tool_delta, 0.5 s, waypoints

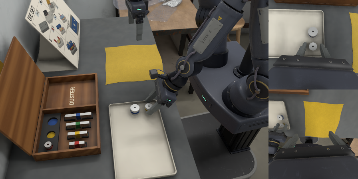R 5 504 814, 0 100 0, -25 0 97, 110. L 61 694 589, -53 85 -4, -6 0 100, 48. Base. Camera 725, 0 72 70, 100 -1 0

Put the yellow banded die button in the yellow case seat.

R500500500500500500500 L501500499500500500452 B500500500
